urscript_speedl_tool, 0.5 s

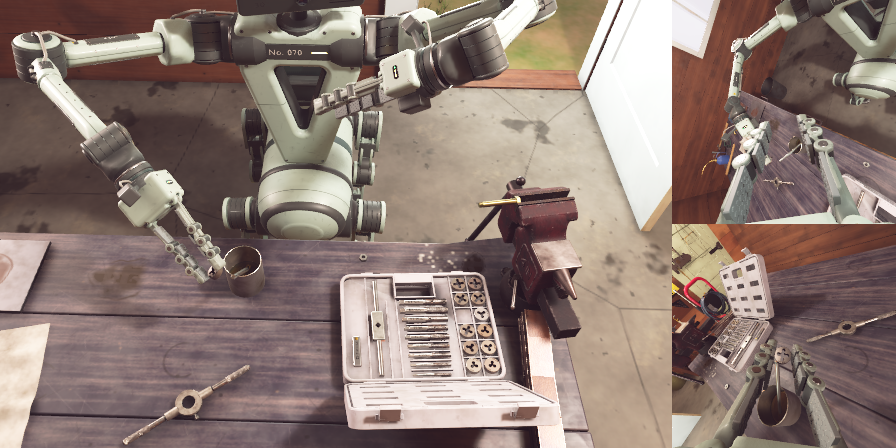R -203 741 511, 63 51 -59, -75 59 -30, 22. L 3 569 690, -78 58 24, 61 60 52, 40. Camera 903, 0 78 63, 100 0 0

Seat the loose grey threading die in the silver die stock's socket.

speedl(in_tool([0.017, -0.112, -0.052, 0.44, 0.08, 0.16]), a=5) # right
rq_move(255) # right
speedl(in_tool([-0.068, -0.048, 0.070, 0.60, 0.26, -0.32]), a=5) # left
rq_move(166) # left
